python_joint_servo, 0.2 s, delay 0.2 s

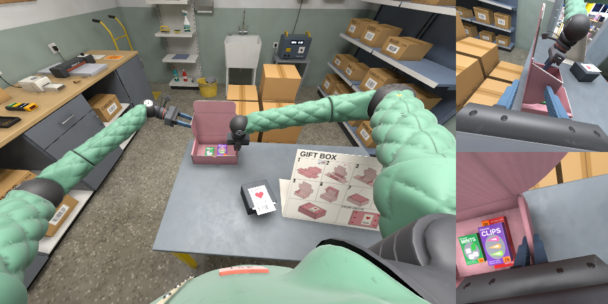R joints 84 49 -107 116 -120 71 -91, 712 -207 54, 25 -6 -97, -25 -97 0, 9. L joints 58 32 -61 82 125 -68 -74, 843 17 175, -23 -90 -38, -97 25 0, 51. Torso joints 719. Base. Head -13 47. Camera 142 -19 677, 66 -16 -74, -23 -97 0
right.servo_j([1.470, 0.851, -1.869, 2.022, -2.089, 1.245, -1.584])
right.gripper.move(0.009)
left.servo_j([1.010, 0.566, -1.061, 1.423, 2.182, -1.186, -1.298])
left.gripper.move(0.051)
torso.move(0.719)
base.move(0.000, 0.000, 0.000)
head.move(-0.233, 0.821)

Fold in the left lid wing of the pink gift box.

right.servo_j([1.470, 0.851, -1.870, 2.023, -2.093, 1.244, -1.582])
right.gripper.move(0.000)
left.servo_j([1.025, 0.532, -1.073, 1.427, 2.171, -1.162, -1.259])
left.gripper.move(0.016)
